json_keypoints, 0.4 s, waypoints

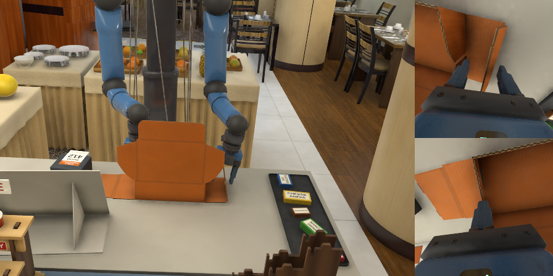R 439 -100 857, 6 -1 -100, 11 99 0, 0. L 476 216 837, 5 -18 -98, 11 98 -18, 62. Base. Camera 1761 -69 1643, -89 15 -44, 14 99 6
{"right": {"points": [431.9, -98.5, 977.2, 438.2, -109.5, 857.5, 440.5, -89.6, 857.4]}, "left": {"points": [469.6, 238.0, 954.4, 480.4, 256.0, 829.5, 471.2, 176.2, 843.8]}, "base": [0.0, 0.0, 0.000]}

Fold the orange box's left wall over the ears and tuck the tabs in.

{"right": {"points": [431.8, -99.3, 967.5, 436.5, -110.5, 847.6, 438.6, -90.4, 847.6]}, "left": {"points": [469.9, 228.6, 917.2, 481.0, 246.9, 792.3, 471.7, 167.0, 806.5]}, "base": [0.1, 0.0, 0.000]}
